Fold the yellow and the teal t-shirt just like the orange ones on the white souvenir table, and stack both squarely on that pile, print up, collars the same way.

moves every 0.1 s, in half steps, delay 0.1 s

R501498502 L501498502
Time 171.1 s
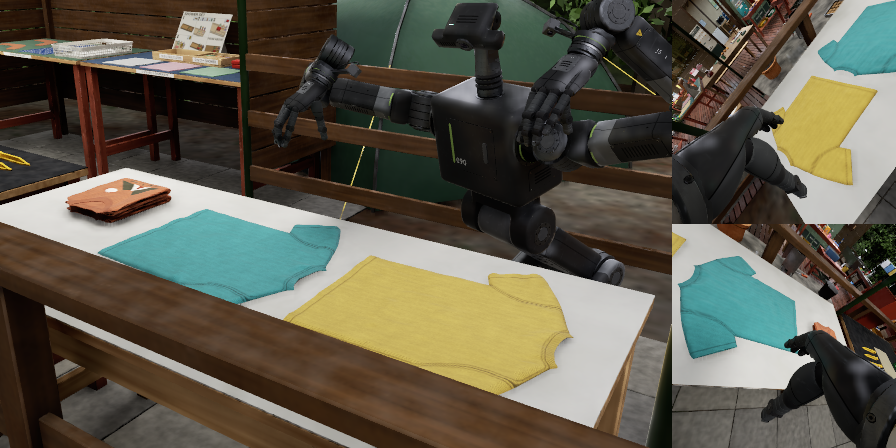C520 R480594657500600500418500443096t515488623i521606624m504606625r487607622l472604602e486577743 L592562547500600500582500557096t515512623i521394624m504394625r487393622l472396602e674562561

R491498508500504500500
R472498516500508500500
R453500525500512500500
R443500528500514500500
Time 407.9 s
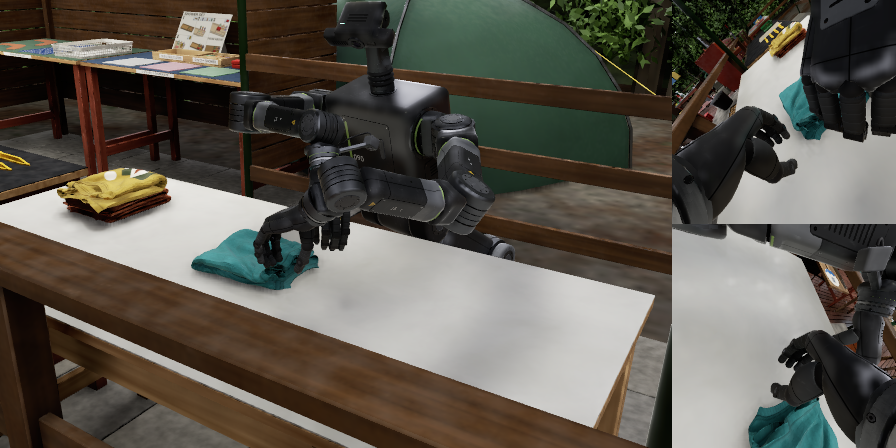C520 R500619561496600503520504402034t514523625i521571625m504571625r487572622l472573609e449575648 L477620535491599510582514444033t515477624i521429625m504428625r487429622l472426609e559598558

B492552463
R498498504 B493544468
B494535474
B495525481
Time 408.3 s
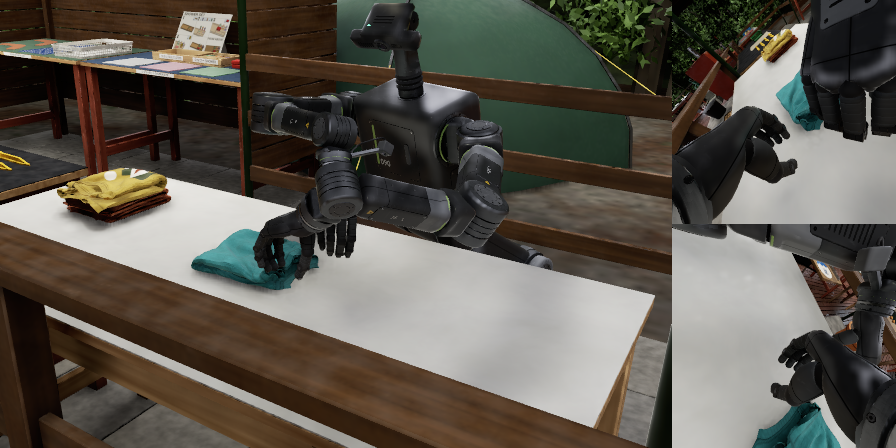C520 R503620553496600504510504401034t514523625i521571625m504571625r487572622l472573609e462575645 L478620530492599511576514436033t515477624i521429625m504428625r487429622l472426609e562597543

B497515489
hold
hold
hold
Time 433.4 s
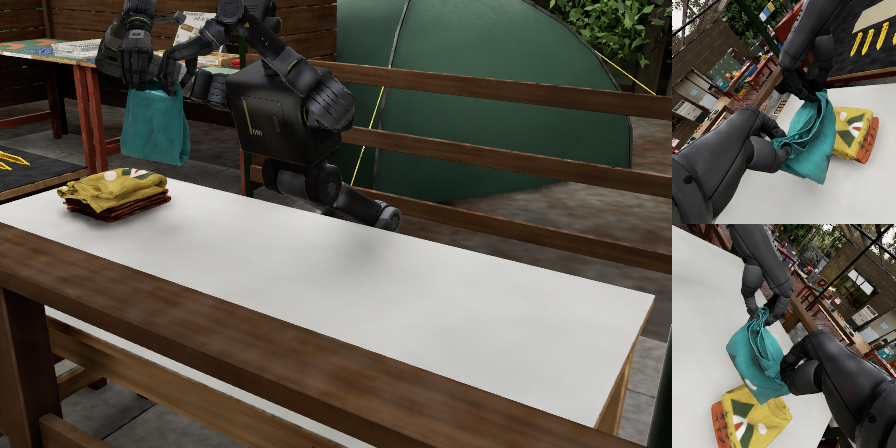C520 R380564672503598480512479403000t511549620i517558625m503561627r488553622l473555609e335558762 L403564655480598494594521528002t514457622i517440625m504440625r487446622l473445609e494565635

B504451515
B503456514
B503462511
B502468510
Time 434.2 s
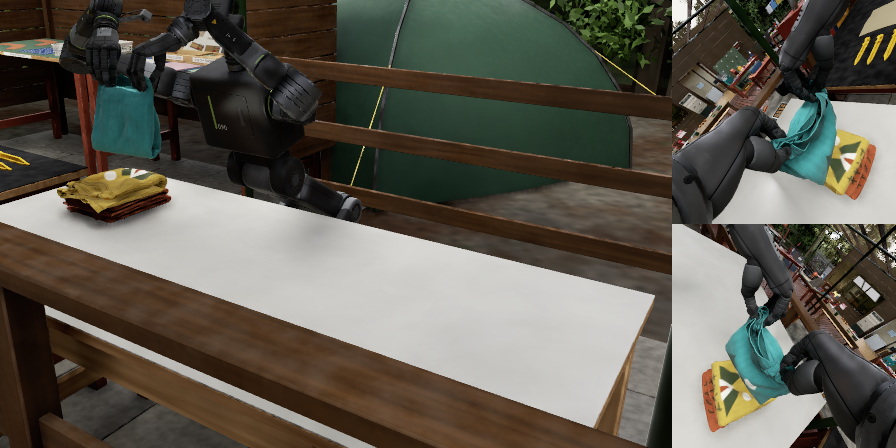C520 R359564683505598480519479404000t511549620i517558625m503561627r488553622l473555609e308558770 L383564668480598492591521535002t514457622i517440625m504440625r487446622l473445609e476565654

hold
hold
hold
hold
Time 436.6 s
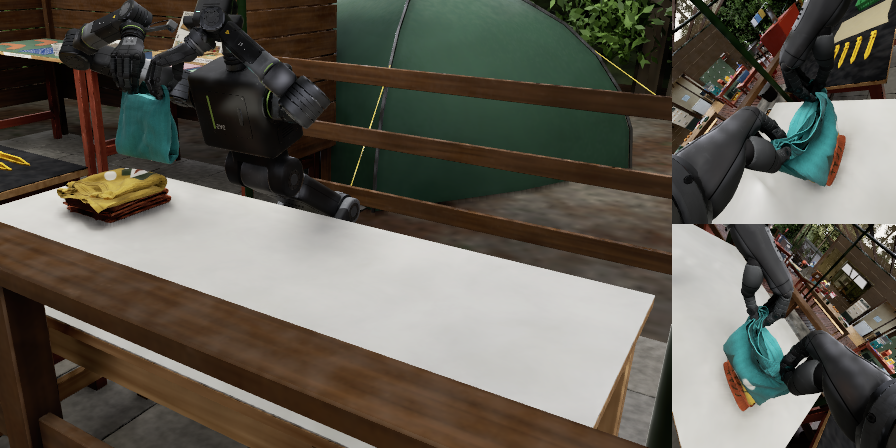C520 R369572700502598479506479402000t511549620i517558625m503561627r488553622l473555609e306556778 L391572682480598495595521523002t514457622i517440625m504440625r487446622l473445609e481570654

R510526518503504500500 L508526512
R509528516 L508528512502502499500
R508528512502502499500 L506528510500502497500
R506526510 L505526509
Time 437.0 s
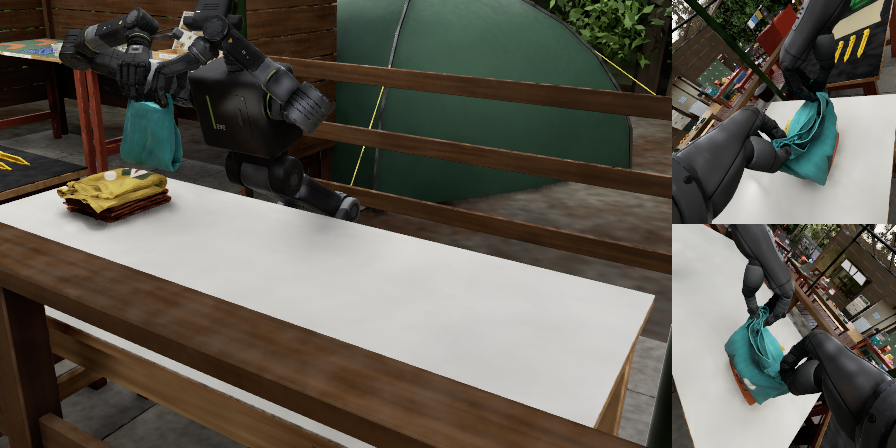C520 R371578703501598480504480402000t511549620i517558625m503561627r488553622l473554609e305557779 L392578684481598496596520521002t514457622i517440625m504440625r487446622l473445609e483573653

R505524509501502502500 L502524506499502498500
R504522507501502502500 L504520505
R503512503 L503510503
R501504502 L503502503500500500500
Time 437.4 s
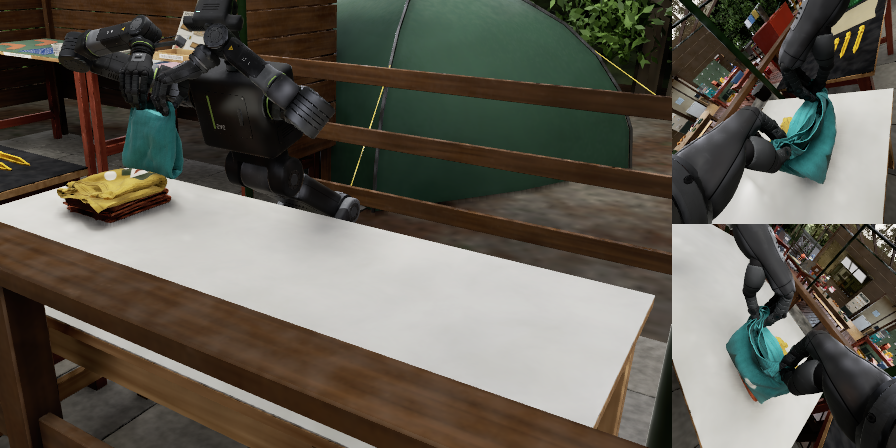C520 R372583704501598481503481402000t511549620i517558625m503561627r488553622l473554609e305558778 L393583685481598496596519520002t514457622i517440625m504440625r487446622l473445609e484576653

hold
L501498502
hold
hold
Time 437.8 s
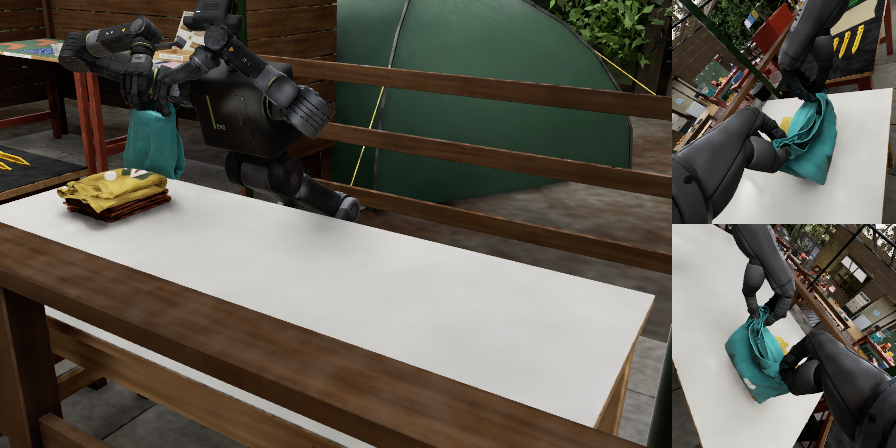C520 R372583704501598481503481402000t511549620i517558625m503561627r488553622l473554609e305559778 L393583685481598496596519520002t514457622i517440625m504440625r487446622l473445609e484576653

hold
L502498499
hold
hold
hold
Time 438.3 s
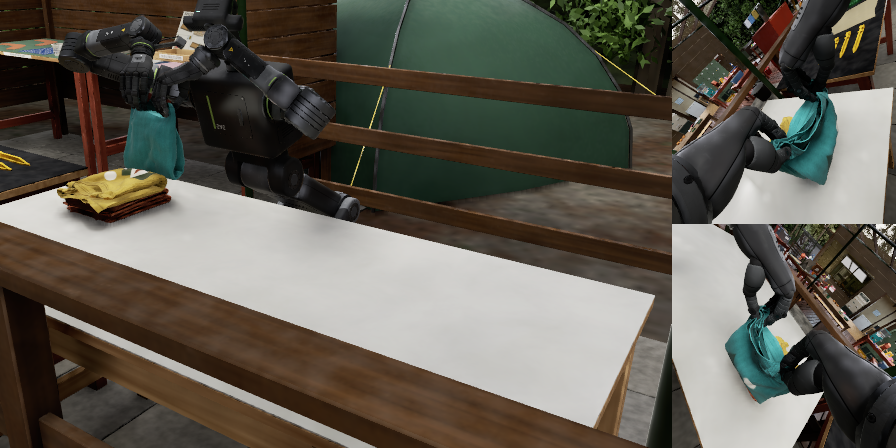C520 R372583704501598481503481402000t511549620i517558625m503561627r488553622l473554609e305559778 L393583684481598496596519520002t514457622i517440625m504440625r487446622l473445609e484576653

R496500495 L496500495
R491502487503498500500 L492502488500498497500e497498500
R489504481506498500500 L490504485502498496500e494498500
R489502481506498500500 L491504484502498496500e494500500
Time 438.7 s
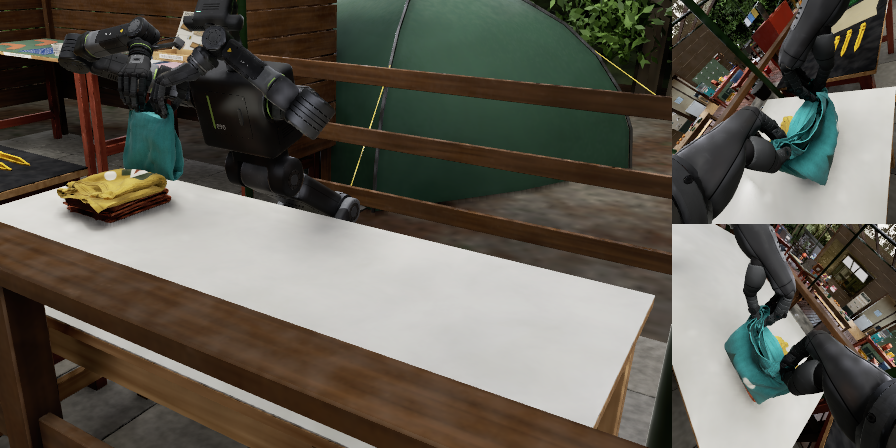C520 R370584702501598482504482402000t511549620i517558625m503561627r488553622l473554609e305559778 L392584683483598496596518521002t514457622i517440625m504440625r487446622l473445609e484577653

R489504481504498502500 L490504482502496496500e493502498
R487506479503496500500 L489504481500496494500
R486508478506496500500 L489506481500496494500
R485508476 L489508481500496494500
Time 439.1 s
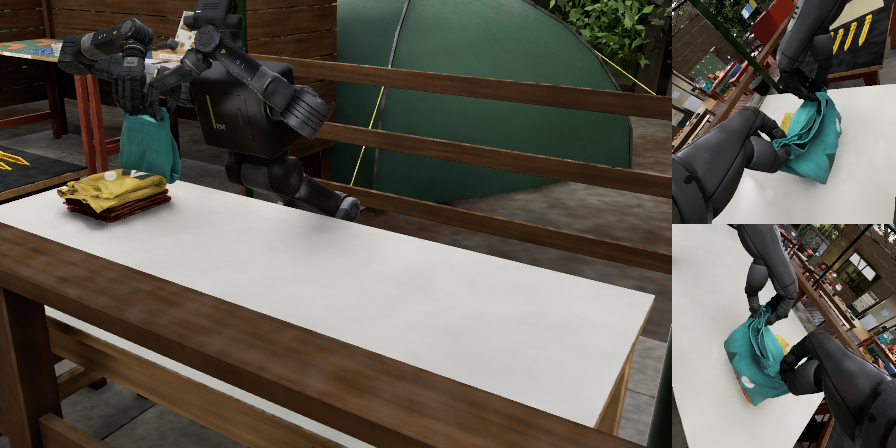C520 R368585698501599485506485401000t511549620i517558625m503561627r488553622l473554609e305561776 L389585679486599497596514522002t514457622i517440625m504440625r487446622l473445609e482576653

R485508476506498500500 L487510479
R485508476506496500500 L486510478500496494500
R483510475507496502500 L486510478502496493500
R482512473507496502500e502502487 L486510478502496493500
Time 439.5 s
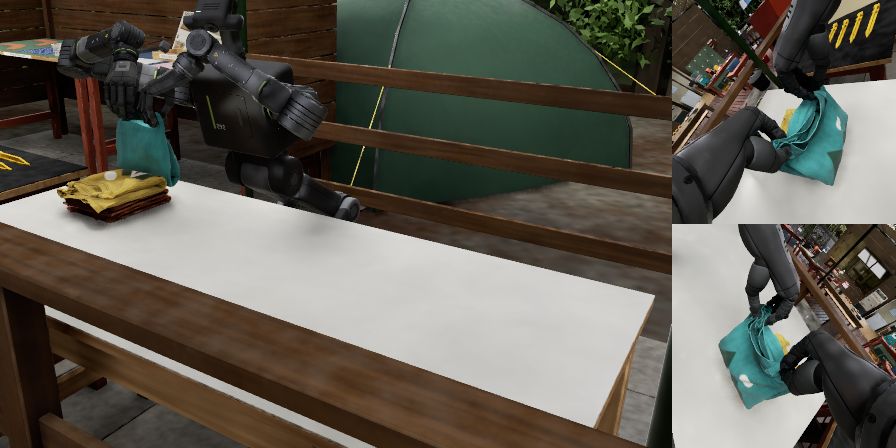C520 R365587693501599490508490401000t511549620i517558625m503561627r488553622l473554609e305563773 L387587674490599497596510525002t514457622i517440625m504440625r487446622l473445609e479577652

R482514473507498502500e504502486 L485514476502496493500
R484512472507496502500 L485514476502496493500
R484516472507496502500 L485516476502496493500
R482518470508496501500 L483518475501494492500
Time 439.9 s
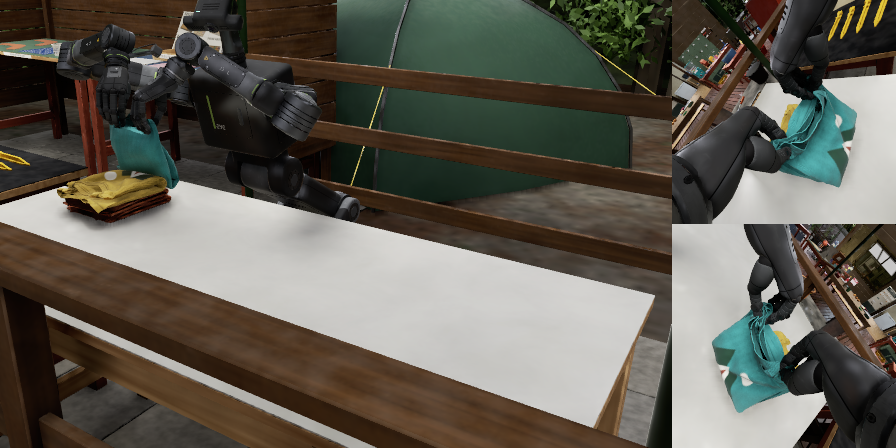C520 R361590687500600495511495401000t511549620i517558625m503561627r488553622l473554609e305564770 L383590669495600499596505528002t514457622i517440625m504440625r487446622l473445609e476578652

R481522472508496501500 L483522475501494492500
R479524470510494502500 L482522473502494490500
R481524472510494502500 L483524475503496492500
R482524470510496502500 L483524475502496490500
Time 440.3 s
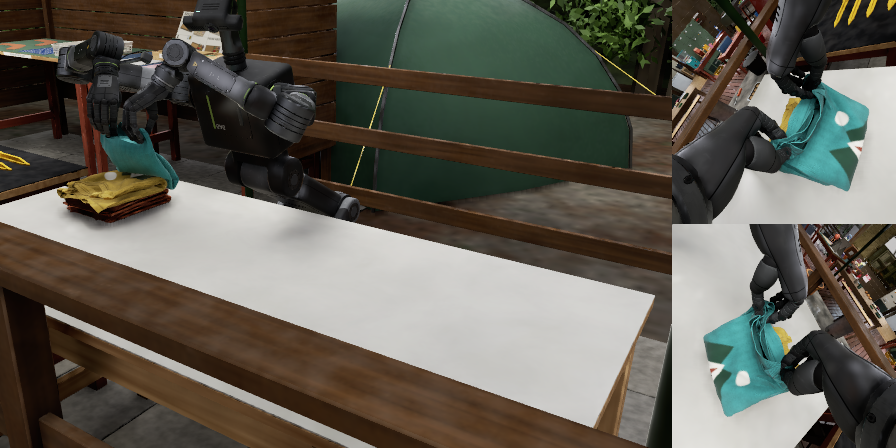C520 R357595681500600502514502401000t511549620i517558625m503561627r488553622l473554609e306566765 L380595664502600501595498531002t514457622i517440625m504440625r487446622l473445609e472579652

R484522472510498502500 L485524476502496490500
R483522475510498502500 L485520476502496490500i502522491
R483520475510498502500 L486520478503496492500
R485520476510498502500 L485518479503498492500
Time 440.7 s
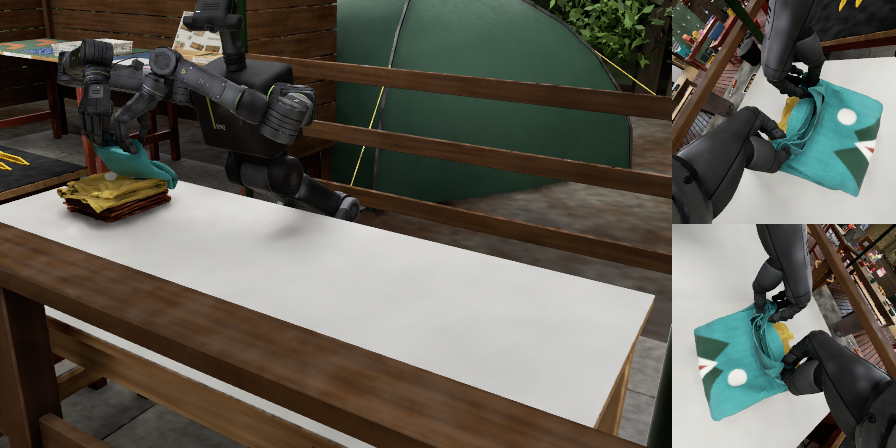C520 R353600675499600509516509402000t511549620i517558625m503561627r488553622l473554609e308568760 L376600659508600503594491533002t514457622i516440625m504440625r487446622l473445609e467580652

R486518478510498502500 L487518479502498490500
R487518479510498502500 L487518479502498490500
R486516481510498505500 L489518481502498490500
R487516482510500505500 L487516482504498489500
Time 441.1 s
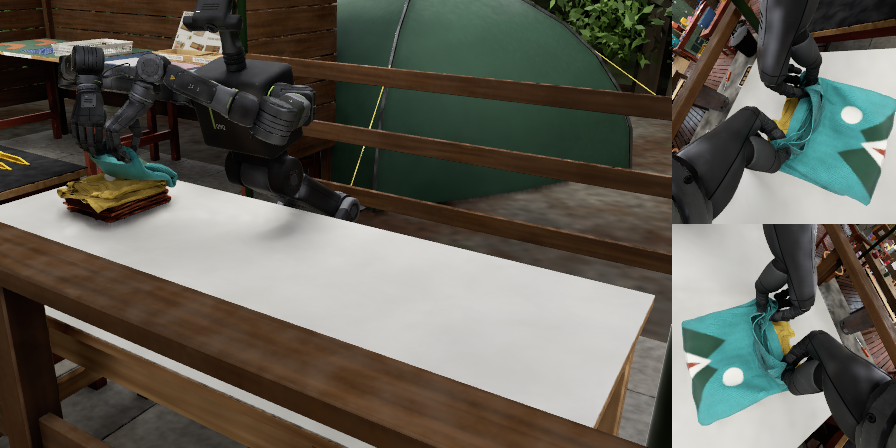C520 R350604670498599516518516403000t511549620i517558625m503561627r488553622l473554609e310570755 L373604655515599506593484534002t513457622i516440625m504440625r487446622l473445609e463581652

R488514484508500503500e516496476 L490514482502500490500
R488514484508500501500 L491514484502500493500
R490510485507500502500 L493512485502498493500
R491510487507500502500 L491510487502498493500e480494504
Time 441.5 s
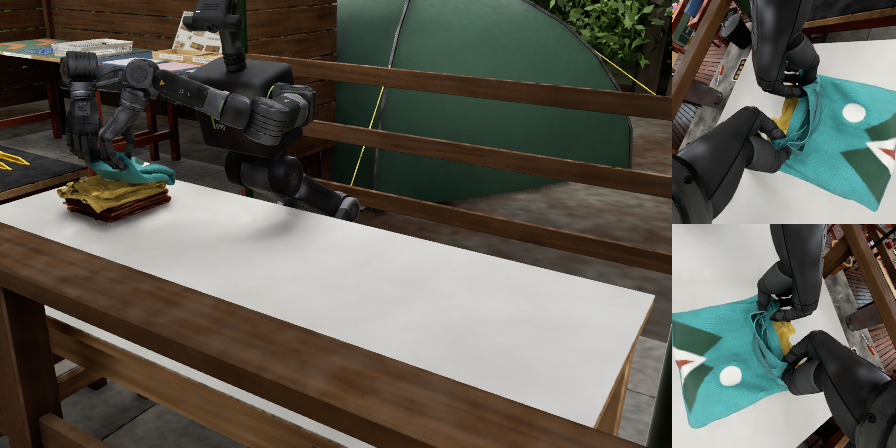C520 R348608667497597522518522404000t511549620i517558625m503561627r488553622l473554609e313570750 L371608651521598508591478534002t514457622i516440625m504441625r487446622l473445609e458581653

R491508489505500503500 L491508487502500493500
R491508489505500503500 L494508487
R491506489505500503500 L494506490502500496500
R494506490507500502500 L495506491502500496500
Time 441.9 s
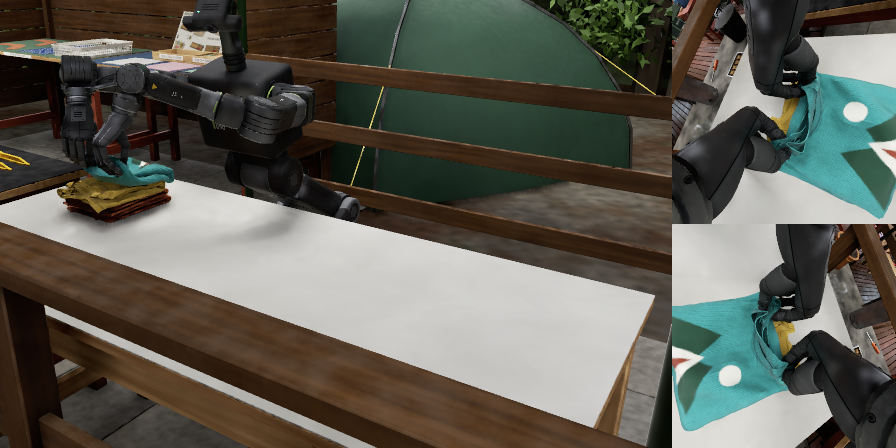C520 R346610664495596526518527405000t511549620i517558625m503561627r488553622l473554609e315571747 L369610648525596510590474534002t514457622i516440625m504441625r487446622l473445609e454580654

R493506492 L495504491502500496500
R493506492504500502500 L496504490500500494500
R493504495 L498504491
R493502495504500502500 L498504494500498497500
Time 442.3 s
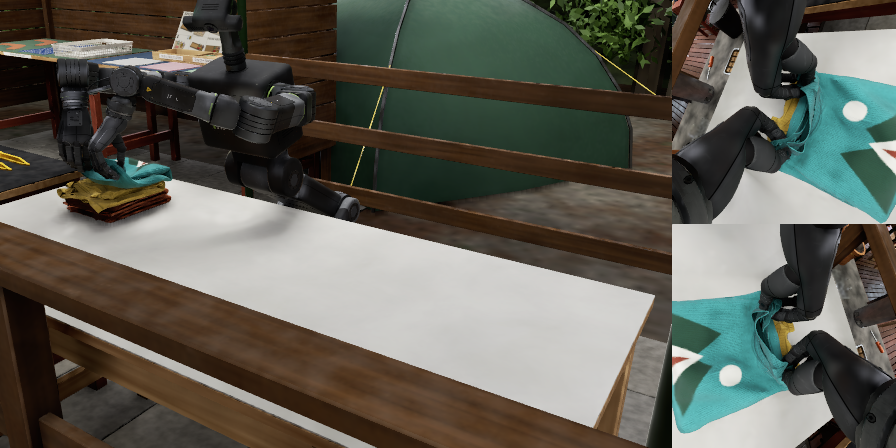C520 R345612662495595529518530406000t511549620i517558625m503561627r488553622l473554609e318571744 L368612646528595511589470533002t514457622i516440625m504441625r487446622l473445609e451580655

R493502495 L498502494500498497500
R496502495 L498502494500500497500
R496502498501502502500 L498500494
R496500498 L499500496500500497500
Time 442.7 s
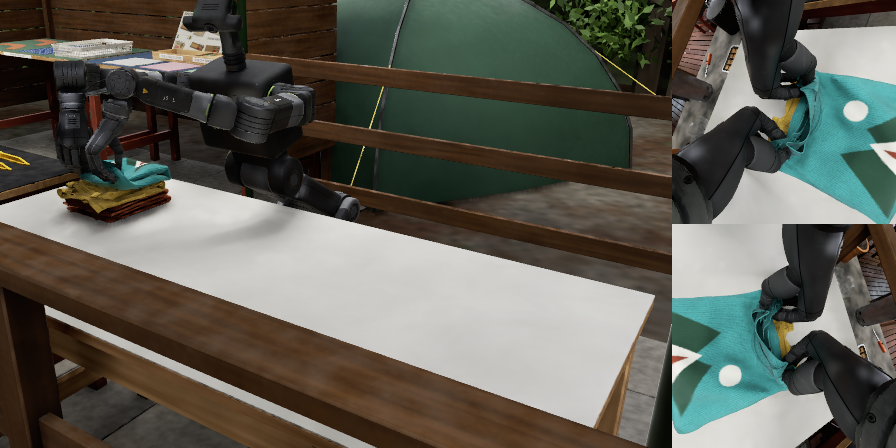C520 R344613660494595531518531407000t511549620i517558625m503561627r488553622l473554609e319572742 L367613645530595511589468533002t514457622i516440625m504441625r487446622l473445609e449580655

R497498500501500502500
R498498501501500502500
hold
hold
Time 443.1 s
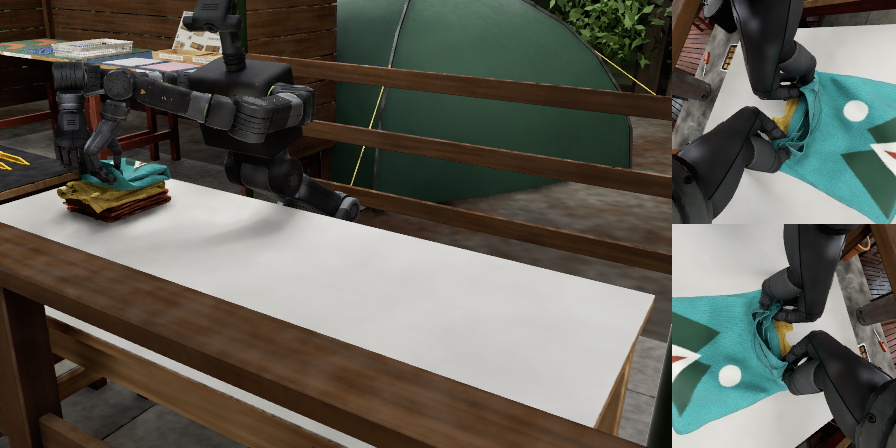C520 R343613660494595532518532407000t511549620i517558625m503561627r488553622l473554609e320572741 L366613645531594512588467533001t514457622i516440625m504441625r487446622l473445609e448580656

L503498500
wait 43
R497500503501500502500 L502498499
R496502498 L499502496
R493504495504502502500 L495504494500500497500
R493506495504502502500 L493506492
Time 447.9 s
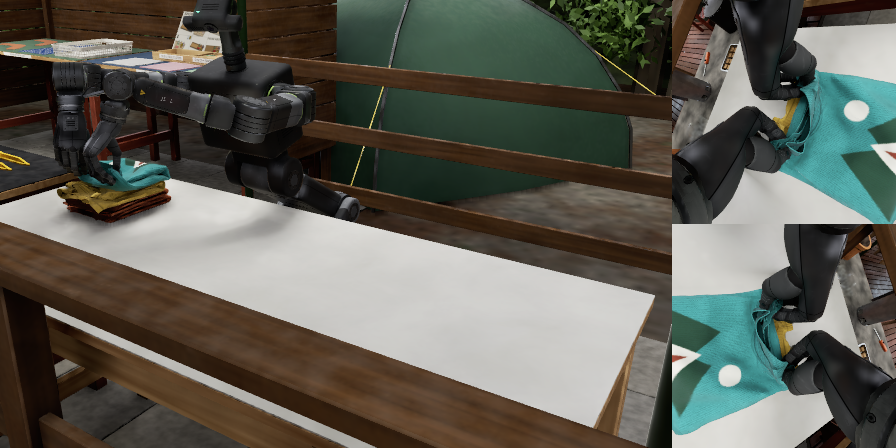C520 R343613659494594532517533407000t511549620i517558625m503561627r488553622l473554609e320572740 L366614644531594512588467533001t514457622i516440625m504441625r487446622l473445609e448580656

R492506497504502502500 L493504492500502497500
R492506497504500502500 L495506491500500497500
R493506495504500502500 L496506493500500497500
R496506495 L496506493500500497500
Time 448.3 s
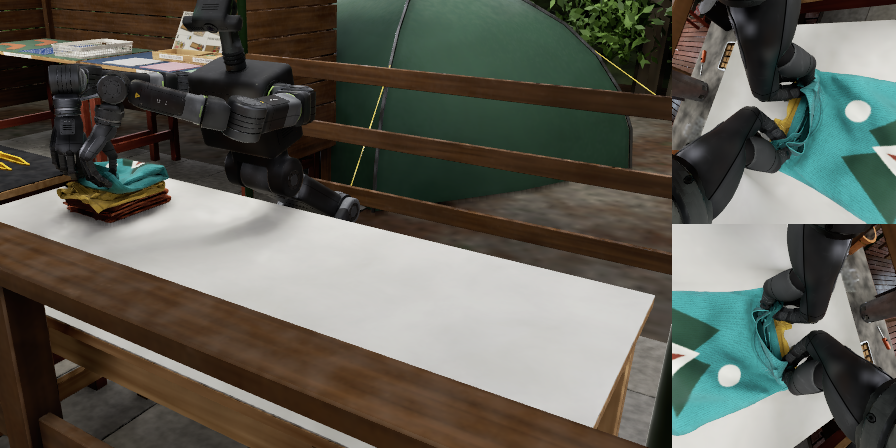C520 R341615658494593535517536408000t511549620i517558625m503561627r488553622l473554609e322572738 L364615642533594512588465532001t514457622i516440625m504441625r487446622l473445609e445581657

R495504497501502502500 L498504494500502497500
R495504497501502502500 L499504496
R496504498 L499502496
R499502498 L499502496
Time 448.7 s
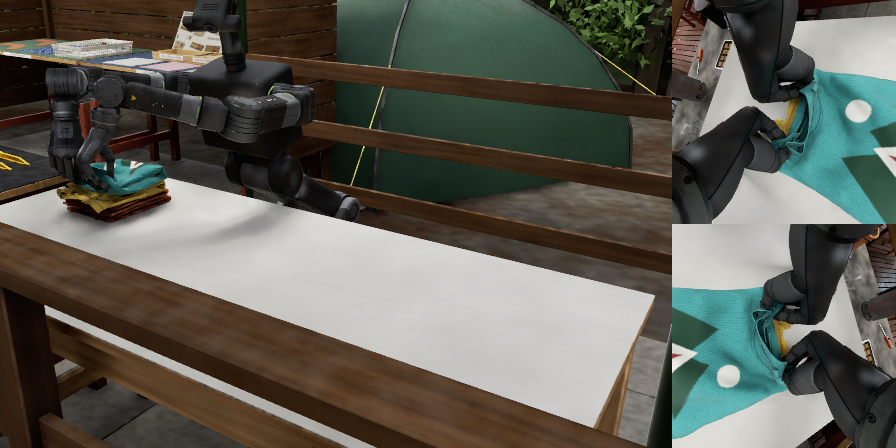C520 R341617656494593537516537409000t511549620i517558625m503561627r488553622l473554609e324573737 L363617641535593512588463531001t514457622i516440625m504441625r487446622l473445609e442581658

hold
hold
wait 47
Rt508524487i503479491l500501500 L503498500502500499500t506470484m500510496r501500499
R498498504501502502500t506511495i503487495m501491496r500503500l499504500 Lt504483492i503515495m500506498r501497499l499497500
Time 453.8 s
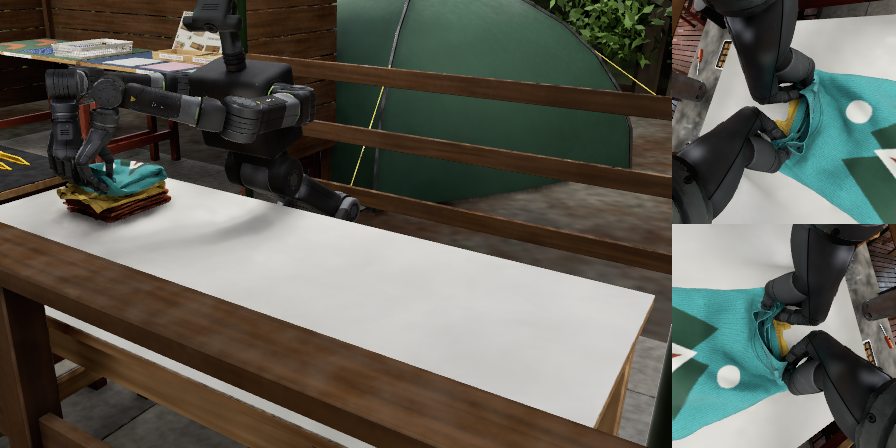C520 R341617656494593537516537409000t511549620i517558625m503561627r488552622l473554609e324574736 L363617641535593512588463531001t514457622i516440625m504441625r487446622l473445609e442581658

Rt505493502i503497498m501497497r500507500l500505500 L503498503t502501499i503505498m500501499r500494500l500494500
Rt504483504i503503500m501500498r500508500l500506500 Lt501510502i503499500m500498500r500493500
Rt504482504i502504500r500507500l500507500 Lt500511502i503498500m500498500l500494500
R500496503t503485503i502505501m501501500 Lt500509502r500497500
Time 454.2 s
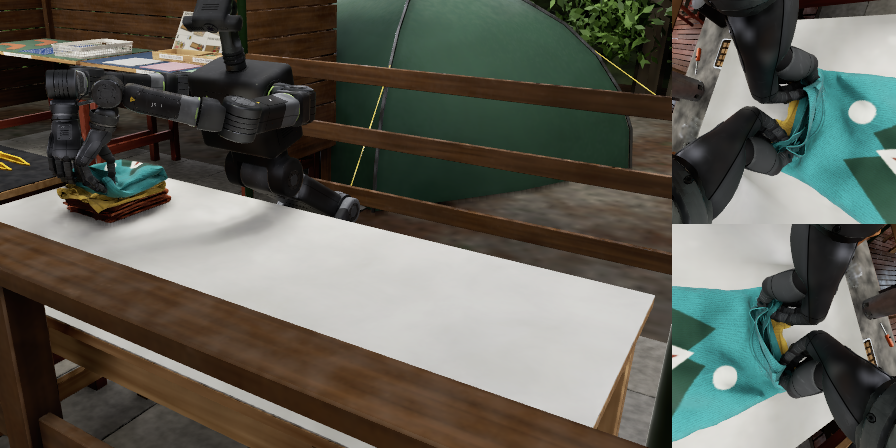C520 R340617656494592537515538409006t514539623i520559625m504560625r488559622l473559609e324574736 L363617641535593513587462531008t515463624i519440625m504440625r487440622l473439609e441581658

R500496503t501495501i501502500 Lt500504500
Rt499499500i500502500m500502500r500502500l500503500 Lt500502500i500498500m500498500r500498500l500498500
hold
Rt499499500i500503500m500503500r500503500l500503500 L501498502t500502500i500497500m500497500r500497500l500497500
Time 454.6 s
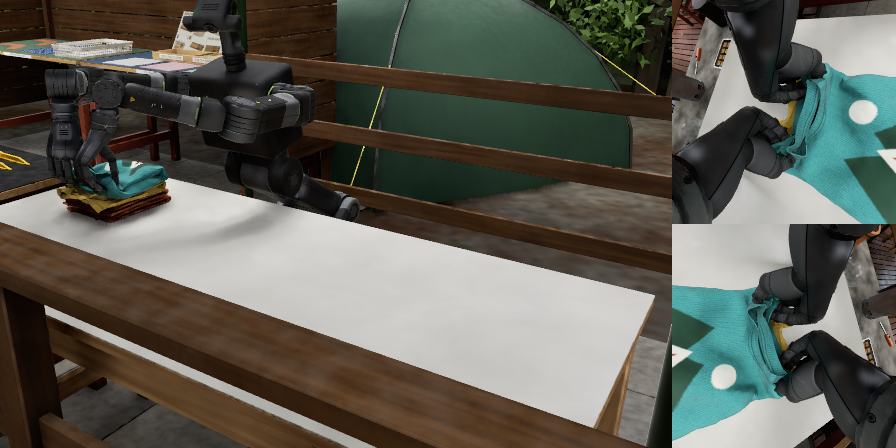C520 R340617656493592537515538409017t515530624i521562625m504562625r488563622l472565609e324573736 L363617641535593513587463531017t515469624i521438625m504438625r487437622l472436609e442581658

R500498500i500502500 L500498500
R498498501t500497500i500502500m500503500r500503500l500503500 L502498499t500502500i500498500m500497500r500497500l500497500
R497498500i500502500 L502498499t500502500i500498500
R497496500t500497500i500502500m500502500r500502500l500502500 L502496499t500503500i500498500m500498500r500497500l500497500
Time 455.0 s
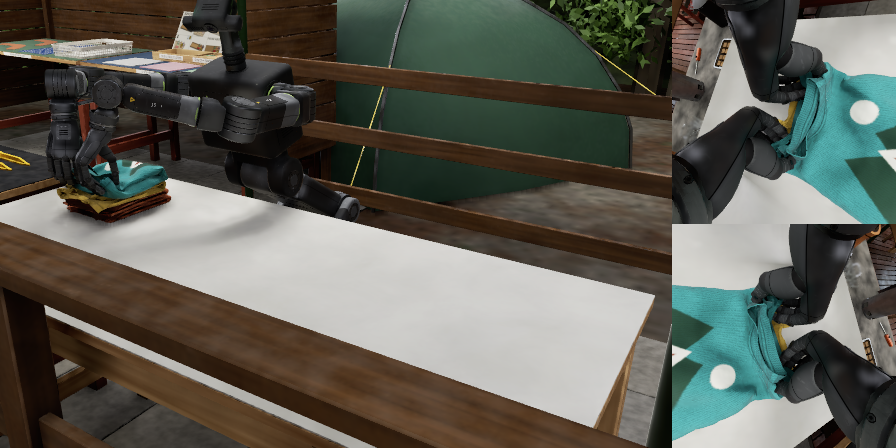C520 R340617656493593537515538409021t515529624i521565625m504565625r488566622l472568609e324573736 L363617640535593513587463531021t515471624i521435625m504435625r487434622l472432609e441581658

R497496500i500502500l500502500 L500496497t500502500i500498500m500498500r500498500
R497496500m500501500r500501500 L499496496m500499500
R495496497 L498498494
R493498492498498501500 L498496491
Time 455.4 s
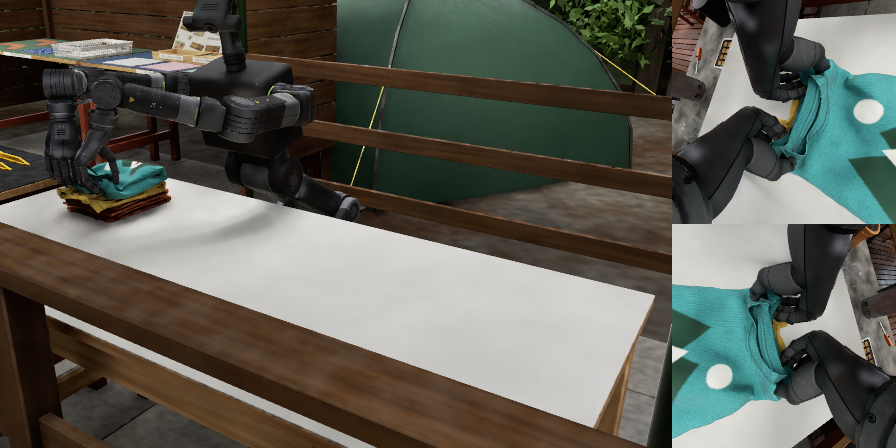C520 R339617655493593537515538409025t515527624i521567625m504567625r488568622l472570609e325573735 L363617639535593513587463531025t515473624i521433625m504433625r487432622l472430609e440581659

R492498491 L496496490500498500500
R491496489497498500500 L497496487498498501500
R489496491 L495496488498498501500
R488496489t500499500 L497496487t500501500
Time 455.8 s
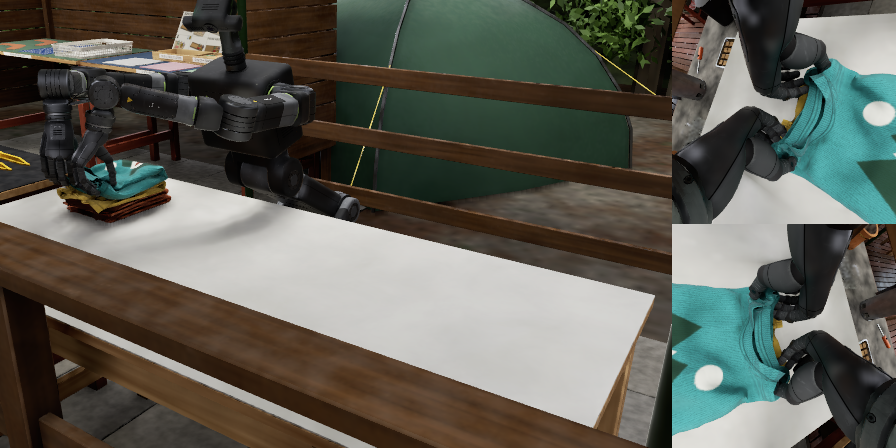C520 R337617653493593536516537408026t515527624i521567625m504567625r488568622l472570609e326574734 L362617636535593513587463532026t515473624i521433625m504433625r487432622l472430609e439580659

R489496491497498500500 L497494487498498504500
R489494491m500501500r500501500 L497494487i500499500m500499500
R489492491494500500500 L497492487498500504500
R489492491494500500500i500501500l500501500 L495492488497500505500r500499500l500499500
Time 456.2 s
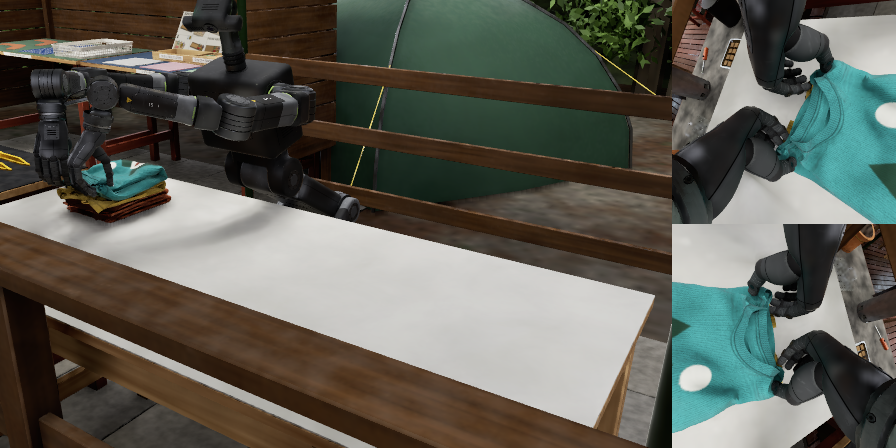C520 R334616651493593535517536408026t515526624i521567625m504568625r488568622l472570609e327574733 L361616633533594513588465533027t515474624i521432625m504432625r487432622l472430609e438580660

R489492494493500498500 L498490489497500505500
R490490495493500498500t500499500 L499490490498500507500t500501500
R492488497492500499500 L501488492497500508500
R492486499492500499500m500501500r500501500 L501488492497500508500m500499500
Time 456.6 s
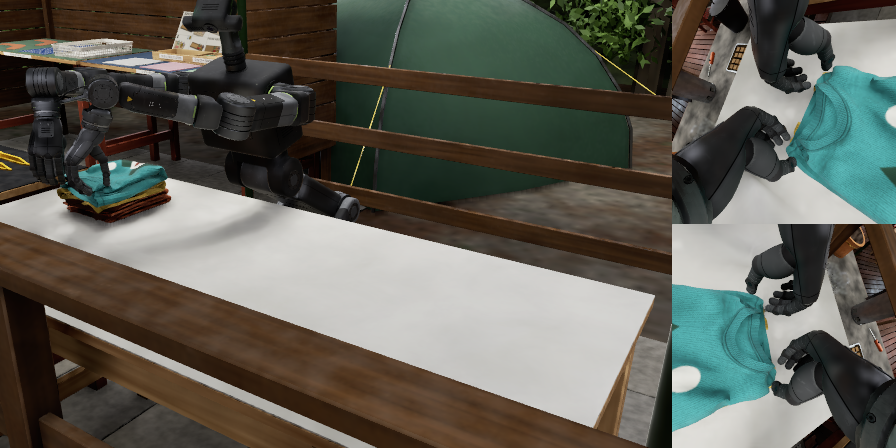C520 R332615649494595530517531406027t515526624i521568625m504568625r488569622l472571609e327574733 L360615631529595511589469533028t515474624i521432625m504432625r487431622l472429609e438580660

R493482501490500498500e491492511 L503482492495500510500
R491478502487500498500 L506478492496500511500
R490474504487500498500 L508472493495500512500
R491472505486500496500t500499500i500501500l500501500 L509472495495500512500t500501500i500499500r500499500l500499500
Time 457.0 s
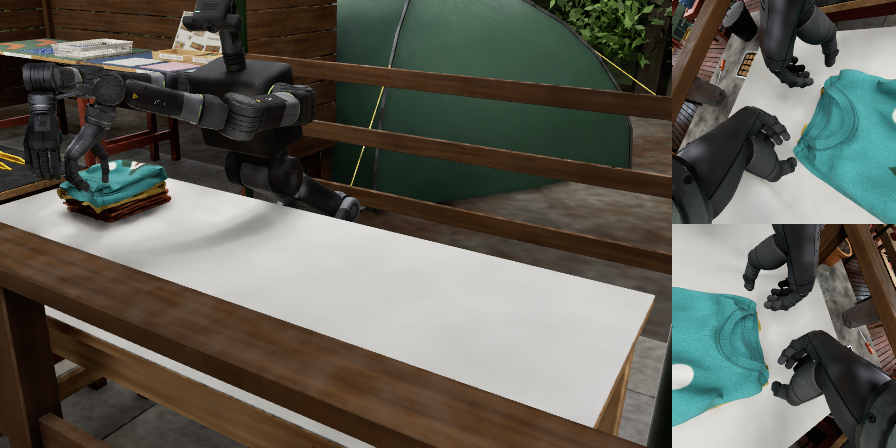C520 R330611648495597523518524404028t515525624i521568625m504569625r487570622l472571609e325572736 L360611628522597509591476534028t515475624i521432625m504431625r487431622l472429609e441579658

R490470506486500496500 L509472495495500512500
R491470508487500498500i500501500m500501500r500501500l500501500 L509472495495500512500i500499500m500499500r500499500l500499500e525492492
R492472509487500498500i500501500l500501500 L510472496495500512500i500499500r500499500
R494472511487500498500t501499500i500501500l500501500 L514470498496500511500t500501500i500499500l500499500
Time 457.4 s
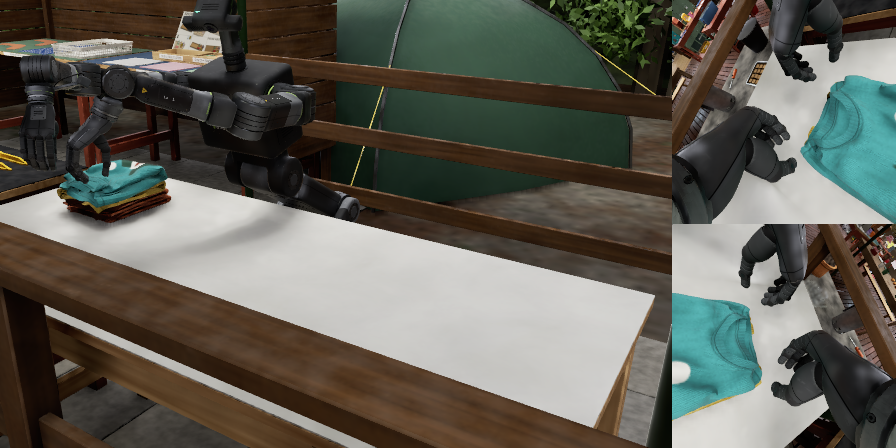C520 R328606649497599514518515403030t514524624i521569625m504569625r487570622l472572609e320572740 L361606627514599505593486535030t515476624i521431625m504430625r487430622l472428609e447579656

R493472514487500498500m500501500 L516472500496500511500
R495470515487500498500t500498500i500501500r500501500l500501500 L517470501495500512500t500502500i500499500m500499500r500499500l500498500
R494470518487500498500t500499500 L518470503495500512500
R494468518487500498500t500499500i500501500m500501500r500501500l500501500 L518470503496500511500i500499500m500499500r500499500
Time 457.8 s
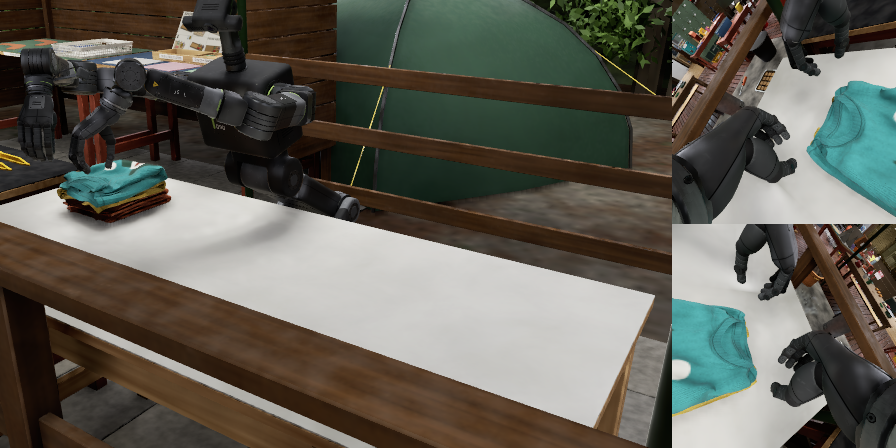C520 R326601651498600505518506402032t515523624i521570625m504570625r487571622l472573609e316572746 L363601626505600502593495535032t514477624i521430625m504430625r487429622l472427609e453578655

R496470520487500498500 L520470504496500511500
R496472520489500496500 L520472504496500511500
R496480514 L514480504
hold
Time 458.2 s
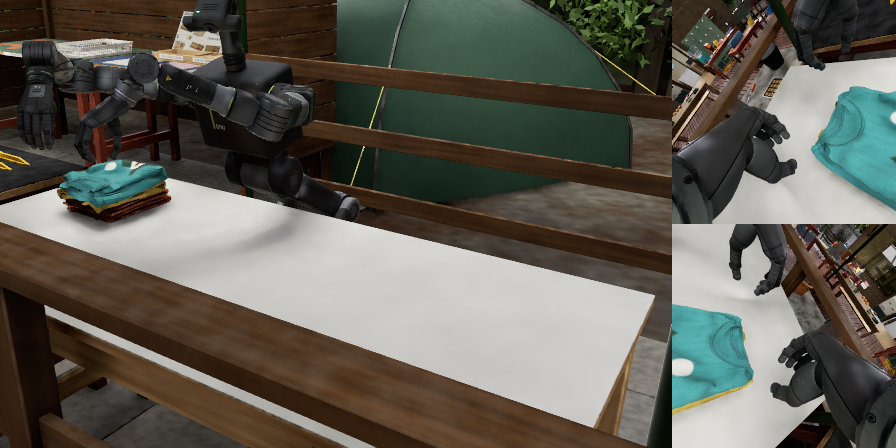C520 R325595654500600497518497402033t515523624i521571625m504571625r487572622l472573609e312571752 L367595627497600499593503535033t514477624i521429625m504429625r487428622l472426609e460578653

hold
hold
R503498503
hold
